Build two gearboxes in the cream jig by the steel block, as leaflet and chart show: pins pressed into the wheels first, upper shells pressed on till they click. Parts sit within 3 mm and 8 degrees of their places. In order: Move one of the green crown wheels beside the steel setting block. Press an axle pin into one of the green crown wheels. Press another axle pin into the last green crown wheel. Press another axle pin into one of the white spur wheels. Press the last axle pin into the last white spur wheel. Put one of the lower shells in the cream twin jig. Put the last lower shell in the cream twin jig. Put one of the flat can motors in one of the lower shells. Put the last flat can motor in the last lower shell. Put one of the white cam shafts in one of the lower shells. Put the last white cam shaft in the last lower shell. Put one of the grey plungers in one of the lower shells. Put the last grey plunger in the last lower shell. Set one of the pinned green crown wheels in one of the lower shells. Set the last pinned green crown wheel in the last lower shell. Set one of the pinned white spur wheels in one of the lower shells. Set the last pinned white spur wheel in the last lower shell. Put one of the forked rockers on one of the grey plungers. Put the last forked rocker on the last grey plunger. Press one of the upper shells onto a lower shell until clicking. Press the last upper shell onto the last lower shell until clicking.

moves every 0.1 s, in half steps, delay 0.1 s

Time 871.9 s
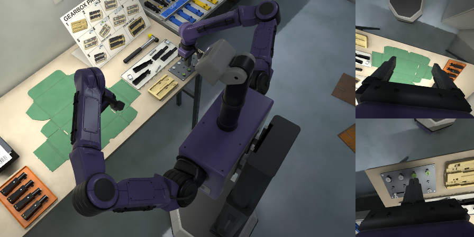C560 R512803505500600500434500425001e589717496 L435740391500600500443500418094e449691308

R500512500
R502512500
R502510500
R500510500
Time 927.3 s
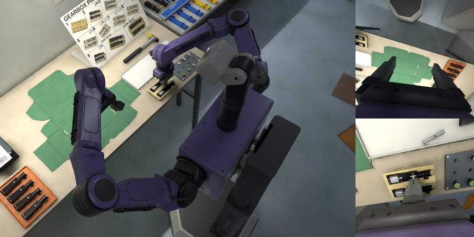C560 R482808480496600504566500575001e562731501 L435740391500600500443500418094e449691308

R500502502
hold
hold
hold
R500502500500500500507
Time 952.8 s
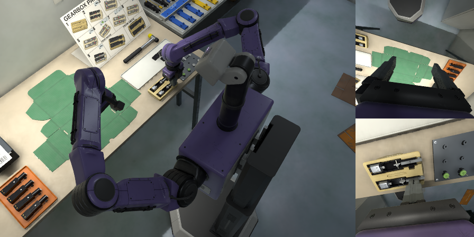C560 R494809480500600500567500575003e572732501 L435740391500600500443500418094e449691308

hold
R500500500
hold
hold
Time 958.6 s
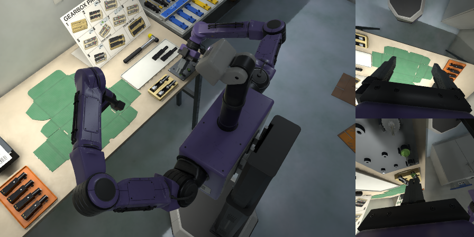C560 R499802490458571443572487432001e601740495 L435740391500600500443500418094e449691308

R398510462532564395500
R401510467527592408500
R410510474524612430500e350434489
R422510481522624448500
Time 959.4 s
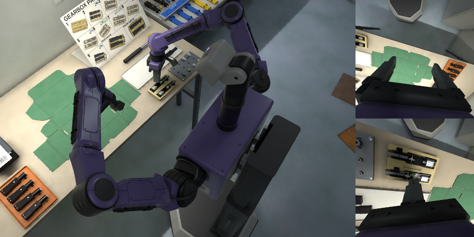C560 R473805482493598481465480408001e555719497 L435740391500600500443500418094e449691308

R486508498509550493500e475482487
hold
hold
hold
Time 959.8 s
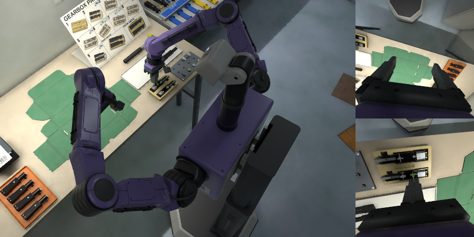C560 R471806481493599488440486421001e550715494 L435740391500600500443500418094e449691308

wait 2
R500502500
R500504500
R502506500
R500508500
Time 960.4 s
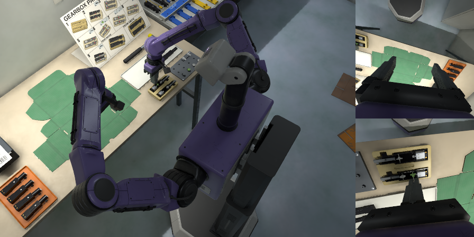C560 R471806481493599488440486421001e550715494 L435740391500600500443500418094e449691308

R500508500
R500508500
R502506498
R504504496
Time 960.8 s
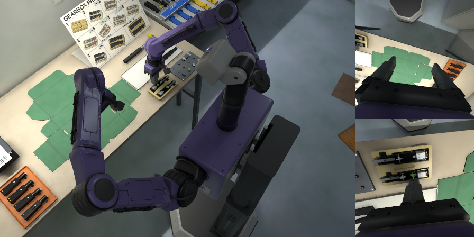C560 R471808481493599488440486421001e549715494 L435740391500600500443500418094e449691308

hold
R504502496
hold
hold
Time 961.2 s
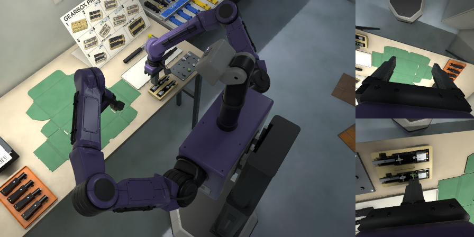C560 R471808481493599488440486421001e550715494 L435740391500600500443500418094e449691308

R502502498
hold
hold
R502500498500500500506
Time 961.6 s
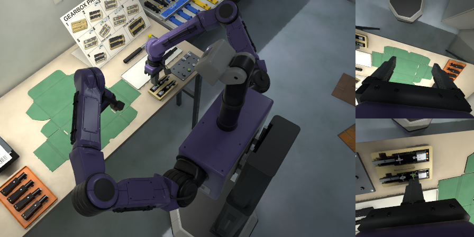C560 R471808481493599488440486421001e550715495 L435740391500600500443500418094e449691308

hold
hold
R500500500
hold
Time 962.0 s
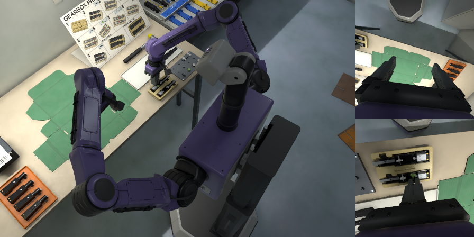C560 R472808481493599488440486421005e550715495 L435740391500600500443500418094e449691308

hold
R500492500
R500478500
R500472500
R500478498
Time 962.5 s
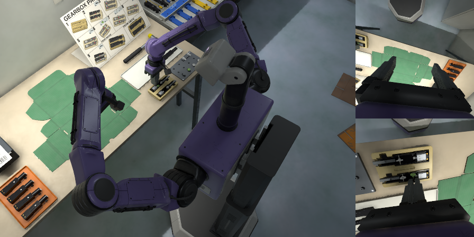C560 R471807481493599488440486421005e550715494 L435740391500600500443500418094e449691308

hold
hold
hold
hold
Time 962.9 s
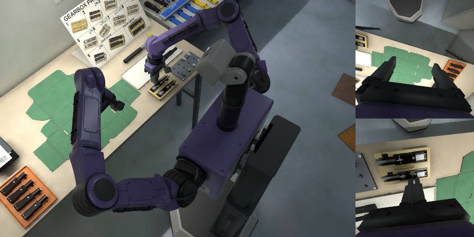C560 R472805481493599488440486421005e551713494 L435740391500600500443500418094e449691308

R519490510493480505500
R542482523488456515503
R576478541484422532500e638562540
R602480556484402551500e689582534
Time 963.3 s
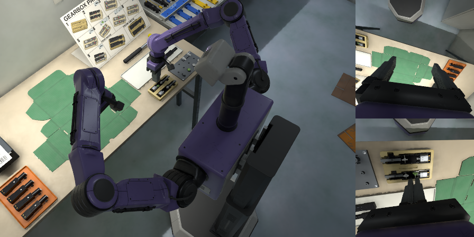C560 R474803482491598484451481415005e554715496 L435740390500600500443500418094e449691308

R619486566498402570500
R625488569512416588500
R620492562525444599500
R608494555528472606500e745652379
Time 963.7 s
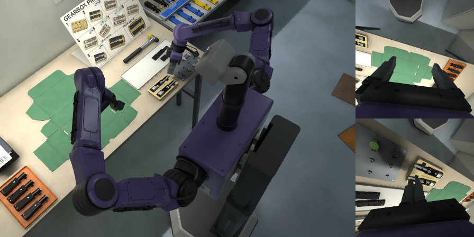C560 R492801493466590472506472404005e586729499 L435740391500600500443500418094e449691308

R599496550528494608500e711640345
R587500548523510599500
R573504545518520585500
R549506530512518558500
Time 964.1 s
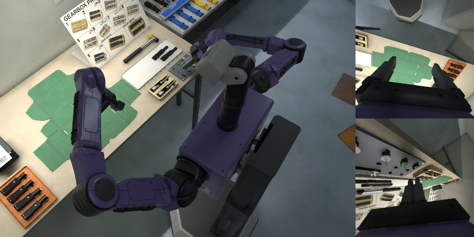C560 R507800500424562479521493402005e621751480 L435740391500600500443500418094e449691308

hold
hold
hold
hold
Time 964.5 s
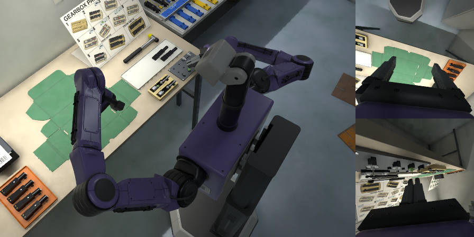C560 R512801503413547487515500401005e629761466 L435740391500600500443500418094e449691308

hold
R500506500
R500512500
R500516500
R500516500
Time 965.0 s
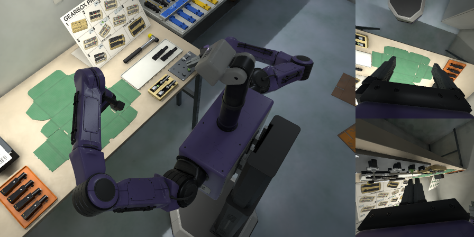C560 R512802503413547487515500401005e629761466 L435740391500600500443500418094e449691308

R500514500
R500512500
hold
hold
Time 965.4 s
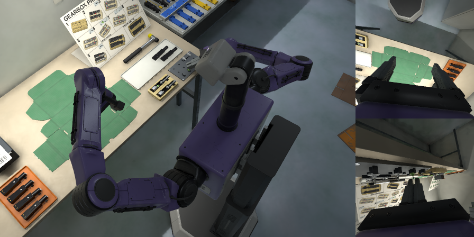C560 R512804503413547487515500401005e629762466 L435740391500600500443500418094e449691308

R500502500
hold
R500500500500500500497
hold
hold
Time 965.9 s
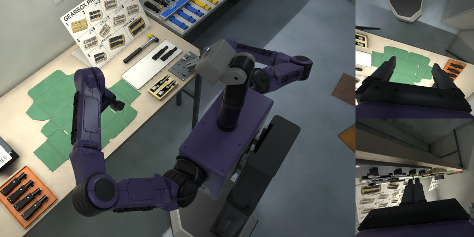C560 R512805503413547487515500401001e629762466 L435740391500600500443500418094e449691308

hold
hold
hold
R500492500
R498484498498500498500
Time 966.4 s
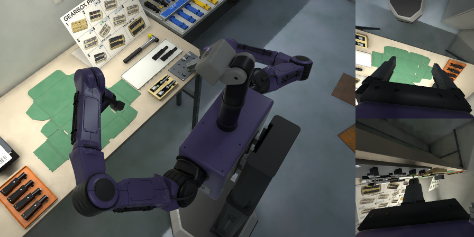C560 R512804503413547487515500401001e629762466 L435740391500600500443500418094e449691308

R485478488498496486500
R469476472496490467500
R443482449491484439500
R419488430486482412500
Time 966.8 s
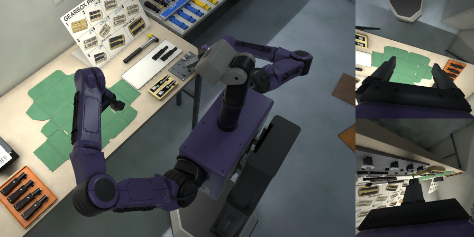C560 R509801501418554484518497402001e628758470 L435740391500600500443500418094e449691308

R401498414478490395500
R394504407473508388500
R394510407474534392500e248388608
R401512412481560401500
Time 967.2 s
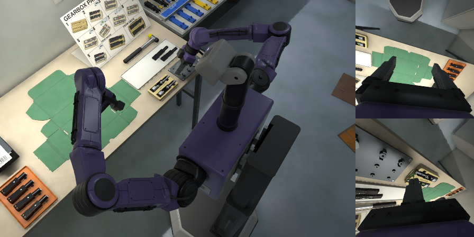C560 R495801489457586471515475404001e606740493 L435740391500600500443500418094e449691308

R416516424495584417500
R435516438508596434500
R453520454517588456500e371436485
R469520468517572472500
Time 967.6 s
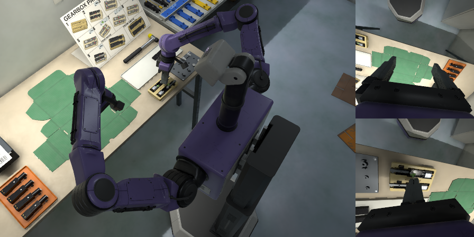C560 R482804477488597479464476410001e570725500 L435740391500600500443500418094e449691308

R484516482512546485500
hold
R496504498502510498500
hold
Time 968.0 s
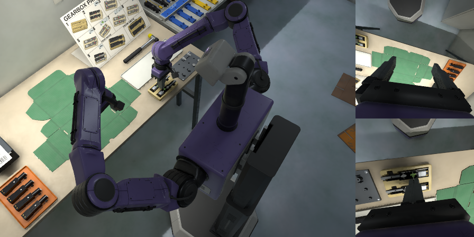C560 R479806474493599488441486421001e559719498 L435740391500600500443500418094e449691308

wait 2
R500502498
R502504498
R502506498
R502508500
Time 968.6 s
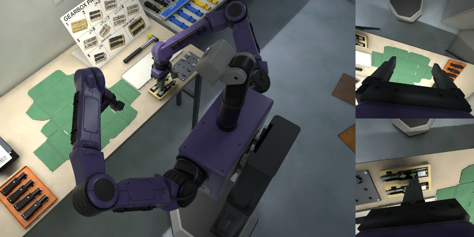C560 R479806474493599488440486421001e558719498 L435740391500600500443500418094e449691308

R500508500
R500508500
R502506498
R504504496
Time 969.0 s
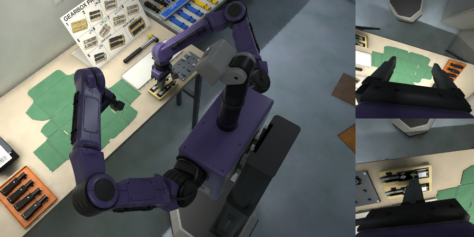C560 R479808474493599488440486421001e558719498 L435740391500600500443500418094e449691308

hold
R502502496
hold
hold
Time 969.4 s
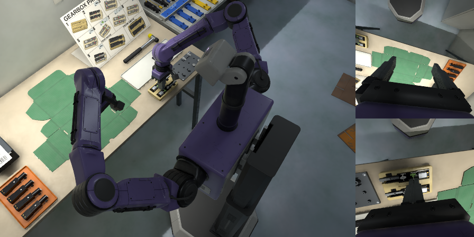C560 R480808474492599488440486421001e558719498 L435740391500600500443500418094e449691308

hold
hold
R502500498500500500507
hold
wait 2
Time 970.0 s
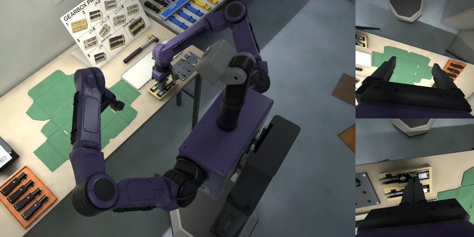C560 R480808473493599488440486421006e558719498 L435740391500600500443500418094e449691308

hold
hold
hold
hold
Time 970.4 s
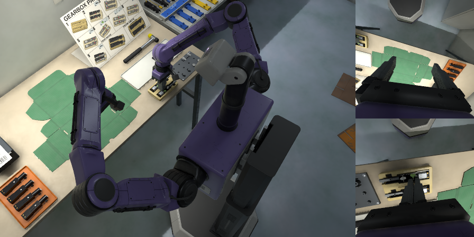C560 R480808473493599488440486421006e558719498 L435740391500600500443500418094e449691308

R500492500
R500478500
R500472500
R500478500
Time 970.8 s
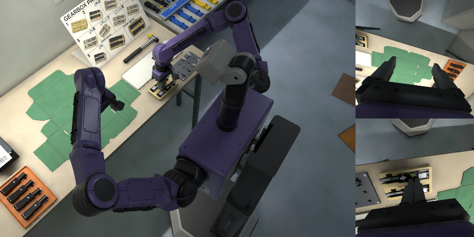C560 R480807473492599488440486421006e559719498 L435740391500600500443500418094e449691308

hold
hold
hold
hold
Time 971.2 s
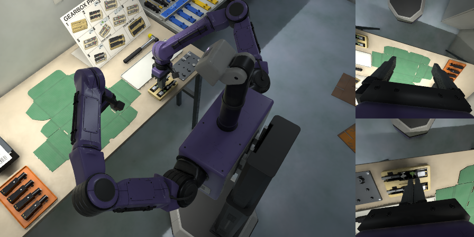C560 R480805473492599488440486421006e559718498 L435740391500600500443500418094e449691308

R513490514496484504500
R529484529491462507500
R554480553486428517500e594550519
R576484571481398528500
R595488587481380542500
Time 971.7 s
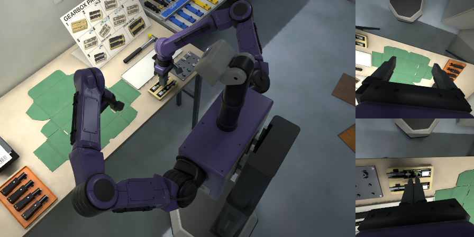C560 R483803477492598483454481413006e566720499 L435740390500600500443500418094e449691308

R604490596485376559500
R609492601493390582500
R611492601496412602500
R610494597496448620500
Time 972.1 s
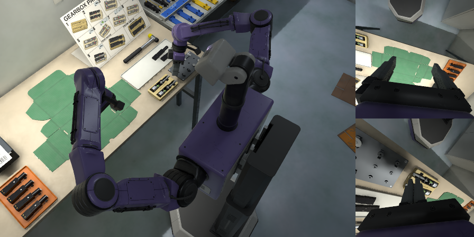C560 R497801491481592466519470407006e589732499 L435740391500600500443500418094e449691308

R602496592493478630500
R586502578491502616500
R565504566489516593500
R539506543491516559500
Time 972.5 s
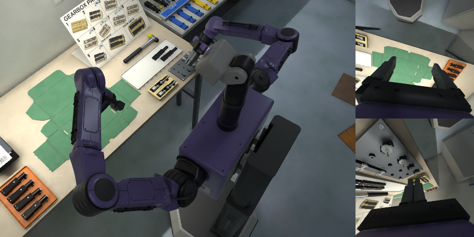C560 R513800505438564454553490416006e616745486 L435740391500600500443500418094e449691308

R519504524
hold
hold
hold
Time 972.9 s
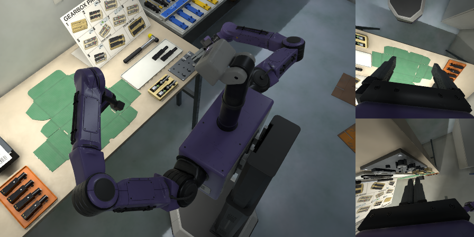C560 R518801510421544457548499412006e621749481 L435740391500600500443500418094e449691308

hold
R500506500
R500512500
R500516500
R500516500
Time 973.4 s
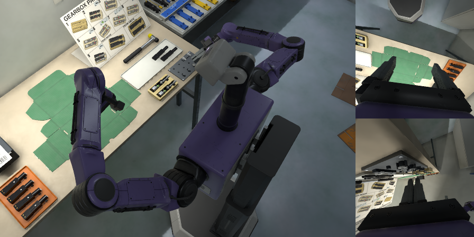C560 R518801510421544457548500412006e620749481 L435740391500600500443500418094e449691308

R500514500
R500512500
hold
hold
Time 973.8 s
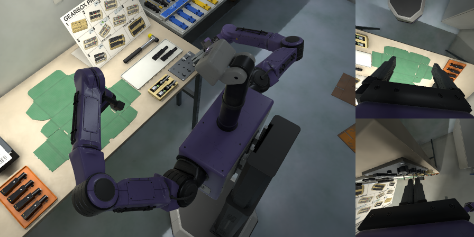C560 R518804510421544457548500412006e620749482 L435740391500600500443500418094e449691308

hold
hold
R500500500500500500497
hold
hold
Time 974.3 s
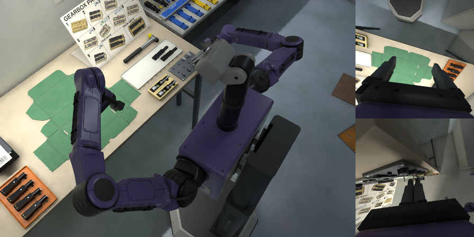C560 R518804510421544457548500412003e620749482 L435740391500600500443500418094e449691308

hold
hold
hold
R500492500
R496484496502498498500
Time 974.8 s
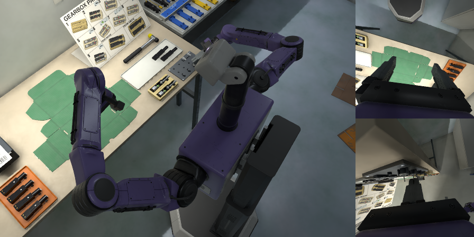C560 R518804510421544457548499412001e620749482 L435740391500600500443500418094e449691308

R482472484513486491500
R460464465528470485500
R428458439553442478500
R405460417573416476500
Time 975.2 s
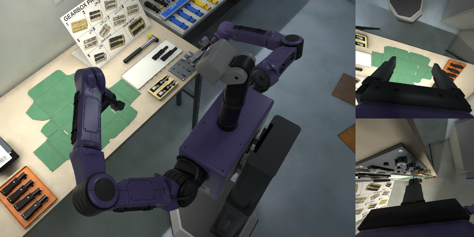C560 R515800508427551454555504417001e619748482 L435740391500600500443500418094e449691308

R391466401587394480500
R385474394590380488500
R385486396587370494500
R387500400585366496500e307410550
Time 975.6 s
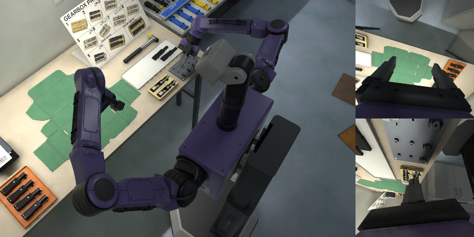C560 R499795493460578452591524465001e603738494 L435740391500600500443500418094e449691308

R399522412583366497500e308426528
R414544426580370501500e326452510
R441558451568390504500
R465560472552416506500
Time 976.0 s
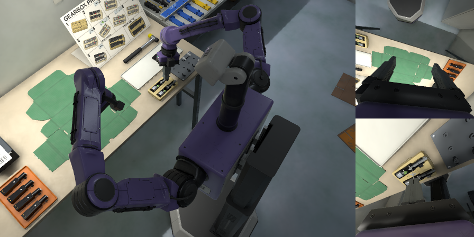C560 R484799480490596474588521543001e574726500 L435740391500600500443500418094e449691308

R485546488534448506500
hold
hold
hold
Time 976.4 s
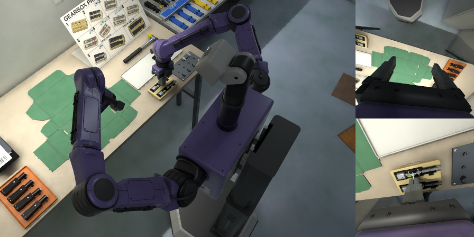C560 R481806477493599489571512570001e563725500 L435740391500600500443500418094e449691308

hold
hold
R500500500
hold
hold
R500500502
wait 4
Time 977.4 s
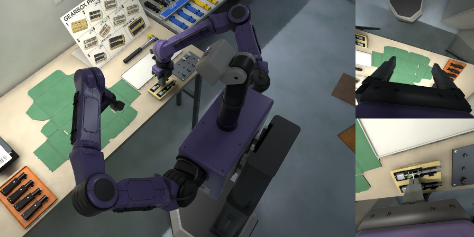C560 R481806478493599490570512570001e563725500 L435740391500600500443500418094e449691308

R500502500
R500504500
R500508500
R500508500
R500510500
R500508500
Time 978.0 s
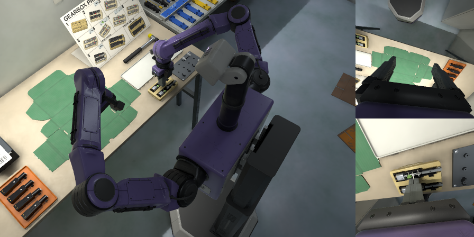C560 R481807478493599490570512570001e562725500 L435740391500600500443500418094e449691308

R498506500
R498504502
hold
R498502502
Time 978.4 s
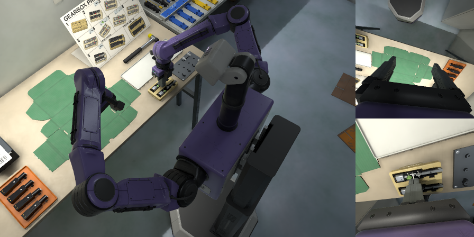C560 R480808478493599490570512570001e562726500 L435740391500600500443500418094e449691308

hold
hold
hold
R500500500500500500507
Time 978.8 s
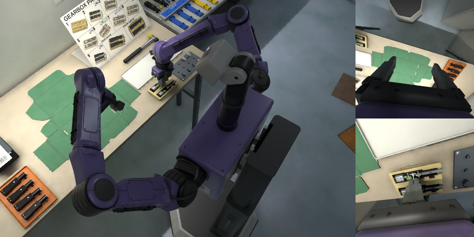C560 R480808478493599490570512570001e562726500 L435740391500600500443500418094e449691308

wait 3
R500500500
hold
R500498500
R500486500
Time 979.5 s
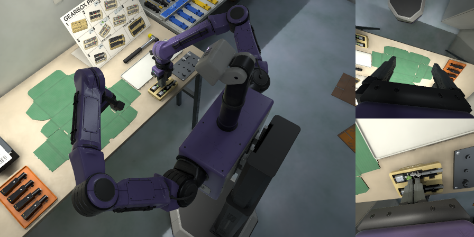C560 R480808478493599490570512570006e562726500 L435740391500600500443500418094e449691308

R500474500
R500472500
hold
hold
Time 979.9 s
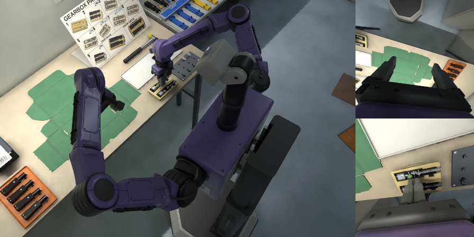C560 R480805478493599490570512570006e562725500 L435740391500600500443500418094e449691308

hold
hold
R519492514493516493500
R541482531484536484500
R570478556465568472500
